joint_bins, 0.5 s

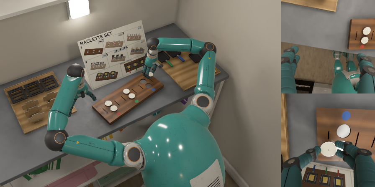R joints 130 81 -84 106 108 -92 -47, 500 -245 77, 1 0 -100, -17 99 0, 30, tips 0 -24 145, 12 23 147, -12 23 147. L joints 156 86 -93 104 -57 105 -37, 438 256 215, 0 0 -100, 0 -100 0, 126, tips 0 75 145, 12 -74 147, -12 -74 147. Torso joints 348. Base. Camera -447 658 1431, 48 -43 -76, -62 -78 4

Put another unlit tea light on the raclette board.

129 106 123 122 125 136 141 30 128 128 128 128 128 128 128 128 128 128 128 128 128 128 128 128 255 128 128 128 128 128 128 128 128 128 128 128 128 128
